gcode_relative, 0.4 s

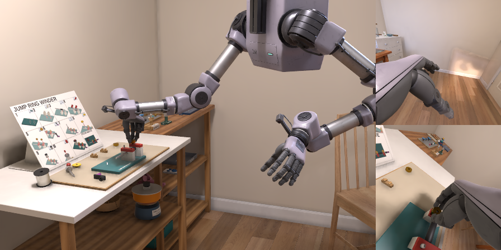R 503 -384 95, -1 0 -100, -64 -77 1, 16, tips 15 29 124, 22 60 125, 5 62 125, -12 43 56, -28 40 51. L 243 364 164, 72 -6 -69, -24 -95 -17, 96, tips 15 12 123, 26 -105 124, 5 -106 125, -16 -106 122, -40 -102 103. Base. Camera 855 1495 619, -30 -92 -24, -95 31 -2

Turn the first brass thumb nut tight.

T1 G91 G1 X0.5 Y1.3 Z1.2 A0.5 B0.0 C15.5 S19.5
T1 M100 (thumb) -1.8 -14.1 4.2
T1 M100 (index) 0.1 8.3 2.5
T1 M100 (middle) 0.0 8.0 3.4
